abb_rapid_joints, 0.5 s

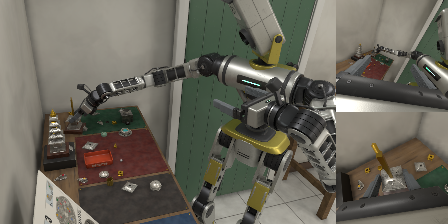R joints 1 63 4 74 -149 50 45, 440 -699 73, 47 -56 -69, -75 -66 2, 59. L joints 58 31 -20 92 -50 84 -35, 419 89 441, -25 -97 -7, -96 24 12, 110. Torso joints 423. Base. Camera 1077 398 750, -69 -56 -46, -65 75 6
T_ROB_R: MoveAbsJ [0.9,62.8,3.9,74.1,-149.4,50.4,45.1], vmax, fine, tool0;
T_ROB_R: g_MoveTo 59.1;
T_ROB_L: MoveAbsJ [58.4,31.0,-19.9,92.5,-49.8,84.1,-35.4], vmax, fine, tool0;
T_ROB_L: g_MoveTo 110.0;
Set_torso [423.2];
Set_base [0.0,0.0,0.0];

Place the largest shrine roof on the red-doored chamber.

T_ROB_R: MoveAbsJ [0.7,62.7,3.9,73.9,-149.4,50.1,45.1], vmax, fine, tool0;
T_ROB_R: g_MoveTo 77.8;
